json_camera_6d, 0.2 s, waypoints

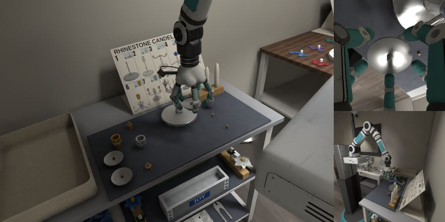R 89 -31 805, 11 80 59, 90 -33 29, 75, tips 0 -46 146, 43 -15 147, 27 37 147, -26 37 147, -43 -14 147. Base. Camera 1437, -10 -80 -59
{"arm": {"position": [0.089, -0.031, 0.805], "rotation": [-0.431, -0.494, 0.755, 0.896, -0.333, 0.294], "gripper": 0.075, "thumb": [0.000, -0.046, 0.146], "index": [0.043, -0.015, 0.147], "middle": [0.027, 0.037, 0.147], "ring": [-0.026, 0.037, 0.147], "little": [-0.043, -0.014, 0.147]}, "base": [0.000, 0.000, 0.000]}

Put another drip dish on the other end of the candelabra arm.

{"arm": {"position": [0.085, -0.035, 0.799], "rotation": [-0.440, -0.496, 0.748, 0.894, -0.326, 0.309], "gripper": 0.077, "thumb": [0.000, -0.046, 0.146], "index": [0.044, -0.015, 0.147], "middle": [0.027, 0.038, 0.147], "ring": [-0.027, 0.037, 0.147], "little": [-0.044, -0.014, 0.147]}, "base": [0.000, 0.000, 0.000]}
